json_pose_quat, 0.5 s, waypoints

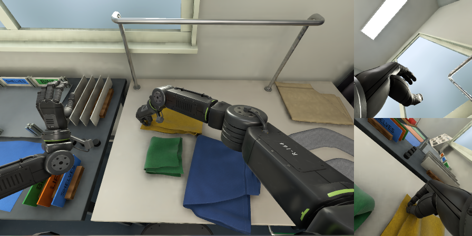R 541 137 800, -1 -4 -100, 14 99 -4, 0, tips 11 30 105, 14 42 105, 5 37 53, -9 36 47, -18 35 43. L 479 323 1061, 100 -1 3, 3 0 -100, 32, tips 13 -17 104, 18 -62 106, 4 -62 106, -10 -62 102, -23 -64 92. Base. Head 0 53. Camera 128 2 1392, 60 0 -80, 0 -100 0
{"right": {"position": [0.541, 0.137, 0.800], "rotation": [0.001, -0.070, -0.997, 0.018], "gripper": 0.000, "thumb": [0.011, 0.030, 0.105], "index": [0.014, 0.042, 0.105], "middle": [0.005, 0.037, 0.053], "ring": [-0.009, 0.036, 0.047], "little": [-0.018, 0.035, 0.043]}, "left": {"position": [0.479, 0.323, 1.061], "rotation": [0.506, -0.491, 0.492, -0.511], "gripper": 0.032, "thumb": [0.013, -0.017, 0.104], "index": [0.018, -0.062, 0.106], "middle": [0.004, -0.062, 0.106], "ring": [-0.010, -0.062, 0.102], "little": [-0.023, -0.064, 0.092]}, "base": [0.000, 0.000, 0.000], "head": [-0.001, 0.921]}

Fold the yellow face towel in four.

{"right": {"position": [0.541, 0.138, 0.799], "rotation": [0.003, -0.068, -0.998, 0.017], "gripper": 0.023, "thumb": [0.012, 0.014, 0.104], "index": [0.012, 0.065, 0.104], "middle": [0.005, 0.036, 0.062], "ring": [-0.009, 0.034, 0.053], "little": [-0.019, 0.034, 0.047]}, "left": {"position": [0.480, 0.322, 1.061], "gripper": 0.031, "index": [0.017, -0.061, 0.106], "middle": [0.003, -0.062, 0.105]}}
